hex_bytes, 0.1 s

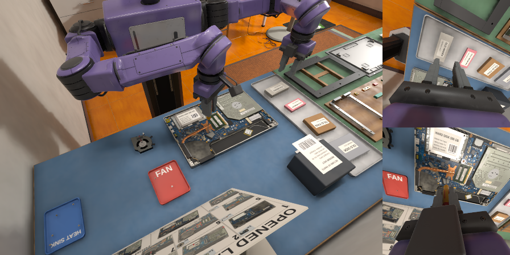R 36 456 432, 0 100 0, 60 0 80, 16. L 344 468 636, 0 100 0, 64 0 -77, 34. Base. Camera 1390, -3 78 62, 100 4 0

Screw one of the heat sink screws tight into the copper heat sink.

7FA7FC801800801ADDFEE800800800800800800A2D800800800
